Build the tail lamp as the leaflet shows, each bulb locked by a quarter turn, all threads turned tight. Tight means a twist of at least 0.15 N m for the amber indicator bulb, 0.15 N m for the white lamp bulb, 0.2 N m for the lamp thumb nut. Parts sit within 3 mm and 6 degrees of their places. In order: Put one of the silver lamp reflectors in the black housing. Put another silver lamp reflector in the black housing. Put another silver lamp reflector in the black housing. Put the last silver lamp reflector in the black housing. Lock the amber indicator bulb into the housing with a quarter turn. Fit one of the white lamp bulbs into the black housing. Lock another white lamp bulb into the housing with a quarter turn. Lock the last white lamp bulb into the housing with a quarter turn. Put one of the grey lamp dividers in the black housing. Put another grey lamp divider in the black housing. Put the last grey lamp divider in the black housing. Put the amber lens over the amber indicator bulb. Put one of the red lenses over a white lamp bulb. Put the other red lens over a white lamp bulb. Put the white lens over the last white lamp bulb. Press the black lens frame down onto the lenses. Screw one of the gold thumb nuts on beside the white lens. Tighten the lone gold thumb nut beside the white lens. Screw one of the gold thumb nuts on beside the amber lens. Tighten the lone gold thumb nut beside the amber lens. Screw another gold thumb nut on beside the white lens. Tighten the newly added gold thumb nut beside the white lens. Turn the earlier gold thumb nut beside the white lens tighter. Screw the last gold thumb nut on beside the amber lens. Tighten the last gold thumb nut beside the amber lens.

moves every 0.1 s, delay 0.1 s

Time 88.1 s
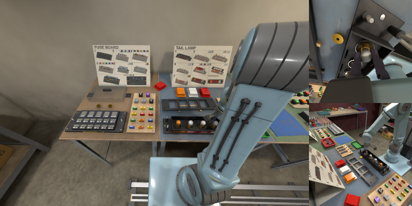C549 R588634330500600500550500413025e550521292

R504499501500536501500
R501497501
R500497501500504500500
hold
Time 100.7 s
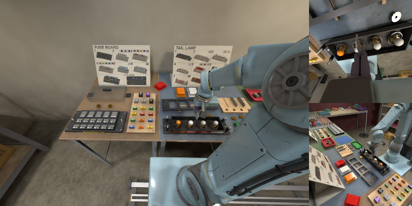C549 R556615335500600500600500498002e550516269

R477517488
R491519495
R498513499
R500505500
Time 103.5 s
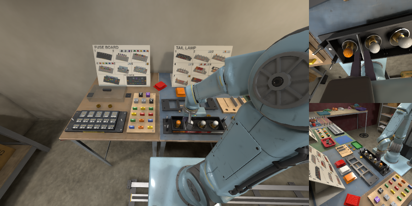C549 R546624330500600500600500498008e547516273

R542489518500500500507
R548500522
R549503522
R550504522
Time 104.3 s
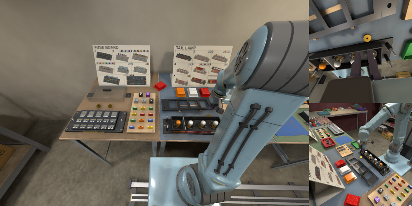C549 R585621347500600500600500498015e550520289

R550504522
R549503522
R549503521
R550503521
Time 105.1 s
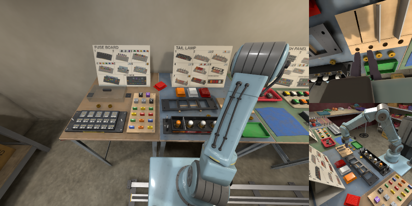C549 R629624365500600499600500498015e570536318

R526502511
R513501505
R503500502
hold
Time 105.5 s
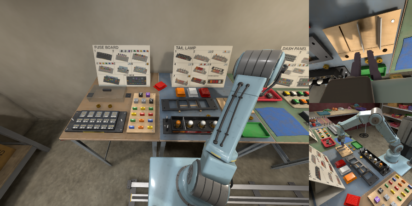C549 R639625369500600500600500498015e579543323

hold
R500509505
R501517509
R501523509
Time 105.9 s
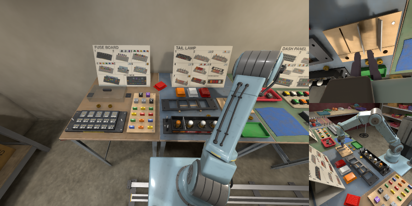C549 R639627371500600500600500498015e579544324

R501522506e503512511
R502519503e502510509
R503514501e503507505
R502507499e503503502
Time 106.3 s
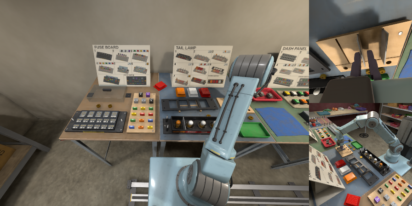C549 R640636373500600500600500498015e581549328

Re501500500
hold
R500500500500500500485
hold
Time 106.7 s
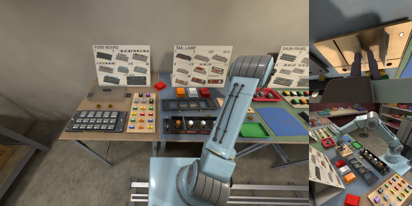C549 R640637373500600500600500498015e581549329

hold
hold
hold
hold
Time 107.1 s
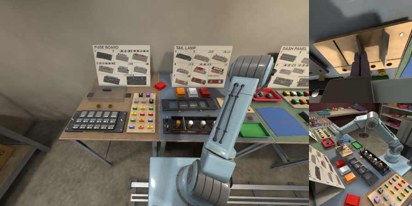C549 R640637373500600500600500498002e581549329

R500498500
R500490500
R500479500
R499464499
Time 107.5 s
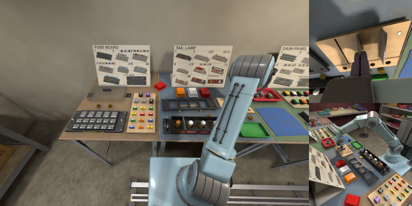C549 R640634373500600500600500498002e581549328

R495455497
R482460490
R469473483
R459486477
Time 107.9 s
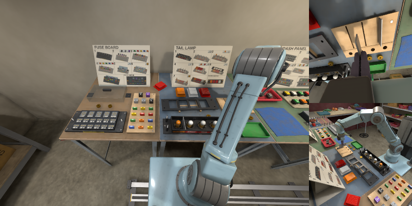C549 R634617370500600500600500498002e576541322

R456495474e469475474
R454500473
R454500474
R454500474
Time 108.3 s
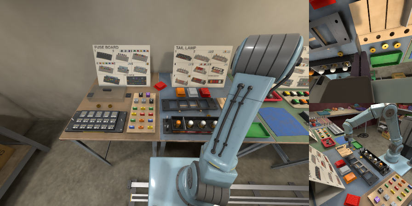C549 R615615359500600500600500498002e563529309

R454500474
R455500473
R455500473
R455500474
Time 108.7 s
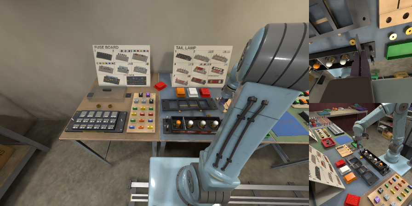C549 R595615347500600500600500498002e554521294

R454500474
R455500474
R455501474
R458506475
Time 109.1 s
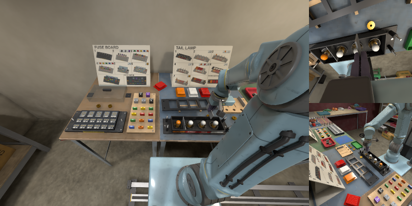C549 R575615336500600501600500498002e551517276

R465512479
R479517489
R492519496
R498513499
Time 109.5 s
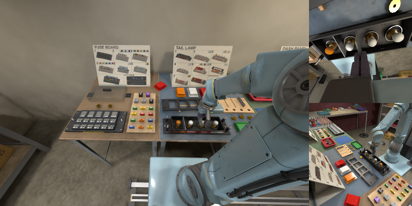C549 R563621329500600500600500498002e551516268

hold
hold
hold
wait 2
R501506500
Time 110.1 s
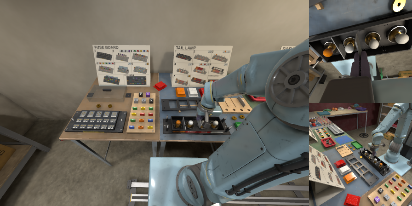C549 R562623329500600500600500498002e550516270

R501512500
R501515500
R500515499
R500515499
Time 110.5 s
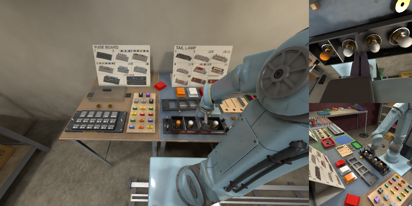C549 R563627329500600500600500498002e549516275

R500515500
R500515500
R500512500
R500507500
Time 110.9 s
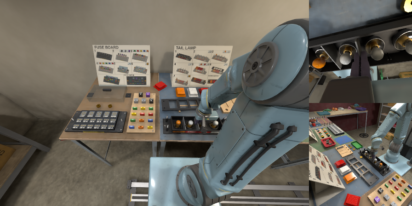C549 R563634329500600500600500498002e548518282

hold
hold
R500500500500500500510
R500500500500500500503
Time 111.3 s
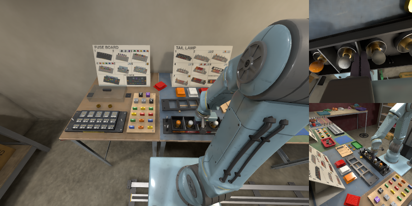C549 R563636329500600500600500498002e548518283

R500499500
R499491500
R499480500
R501466501
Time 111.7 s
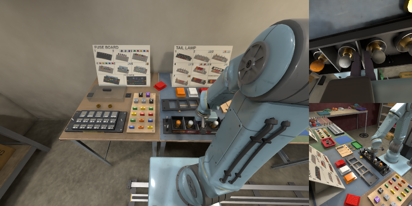C549 R562634328500600500600500498008e548518281

R507459504
R523471511
R539487519500500500507
R546499523
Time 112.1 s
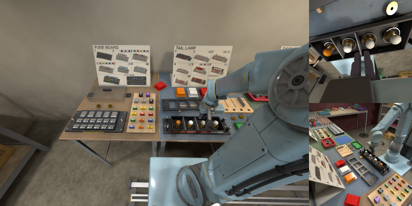C548 R567620331500600501600500498008e551516271

R548502522
R548504522
R548504522e507511541
R547503522
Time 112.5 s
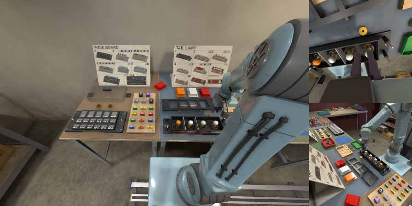C549 R588620340500600500600500498015e552519286

R547503522
R548504521
R547504522
R547504522
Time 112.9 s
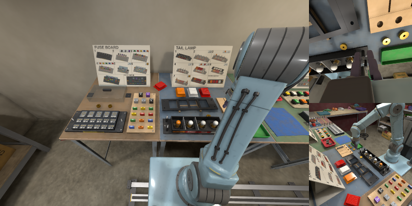C549 R609622349500600500600500498015e559525303

R548504522
R548503522
R547503522
R547503521
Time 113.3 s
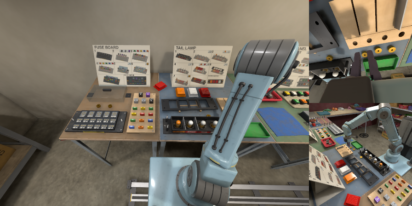C549 R630623359500600500600500498015e571535315

R544503520
R535503517e524525517
R525502512
R512501506
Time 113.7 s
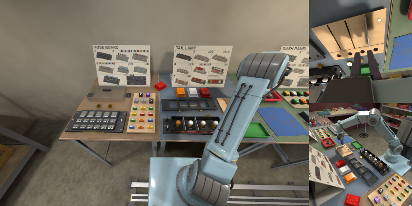C549 R648624367500600500600500498015e584546324

hold
hold
hold
R500508505
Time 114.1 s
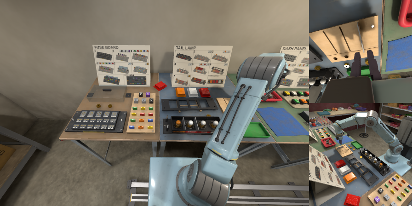C549 R651625369500600500600500498015e587549325

R501517510
R501523510
R501522505
R501519502
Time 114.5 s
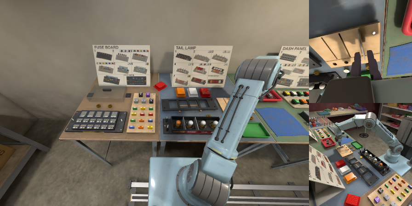C549 R652631372500600500600500498015e588552328

R502514501
R502507500
hold
hold
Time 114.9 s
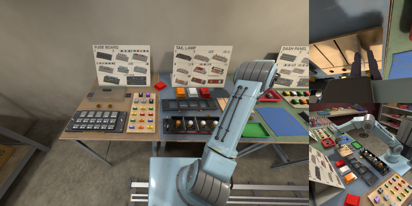C549 R652637372500600500600500498015e589555330

R500500499500500500485
hold
hold
hold
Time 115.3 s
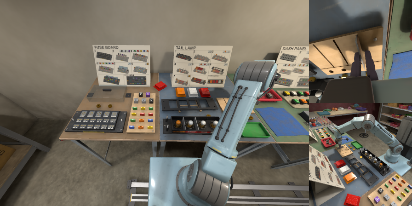C549 R652637372500600500600500498005e589555330

hold
hold
R500498501
R500490501
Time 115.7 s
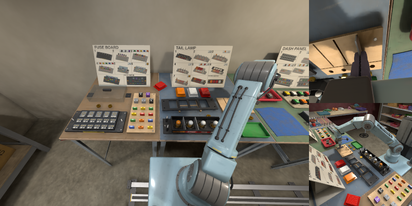C549 R652637372500600500600500498002e589555330

R500480500
R499466499
R496457498
R485460491
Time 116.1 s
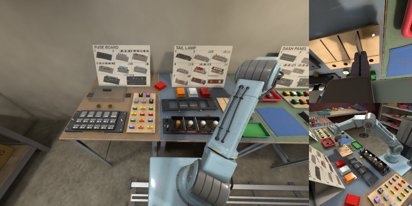C549 R652628372501600500600499498002e588552327

R472470483
R463484477e468469480
R458494474e466471478
R457500473e469473476
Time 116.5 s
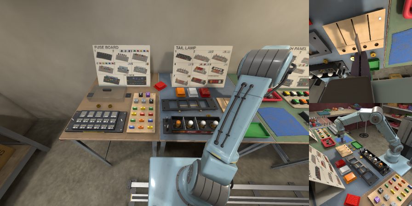C549 R642615366501600500600499498002e578540320

R457500473
R457500473
R456500473
R457500473
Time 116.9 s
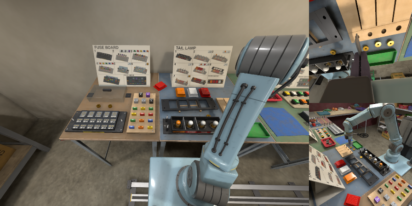C549 R623615354501600500600499498002e565528307

R456500473
R456500473
R457500473
R458500474
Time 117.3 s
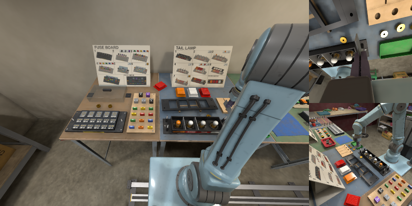C549 R603615342501600501600499498002e556521291

R457501473
R461507476
R469513481
R481517489
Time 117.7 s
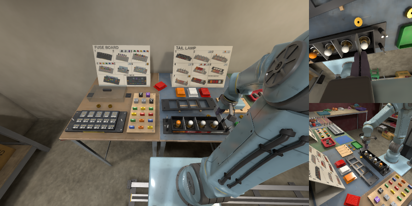C549 R585616332500600501600500498002e553516275

R493518495
R499512499
hold
R500500500500500500500
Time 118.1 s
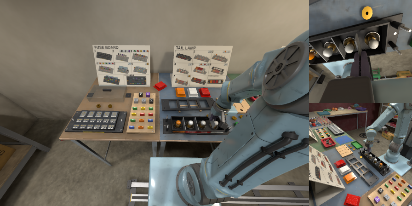C549 R580623328500600500600500498002e552517275

hold
hold
R500506499
R500512499
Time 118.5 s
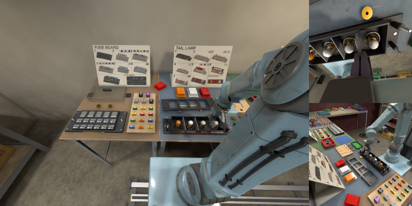C549 R580623328500600500600500498002e552517275

R500515499
R500515499
R501515500
R501515500
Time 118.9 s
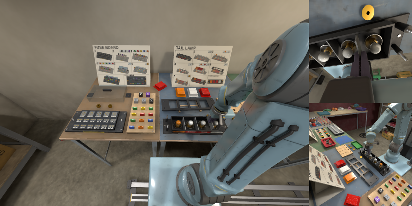C549 R580629328500600500600500498002e552518281

R500514500
R500513500
hold
R500502500
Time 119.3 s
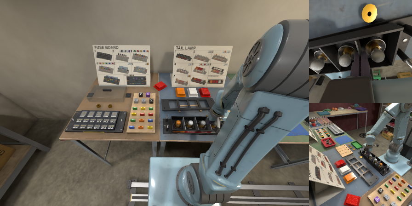C549 R580635328500600500600500498002e552519287

R500501500
hold
R500501500500500500510
R500501500500500500503
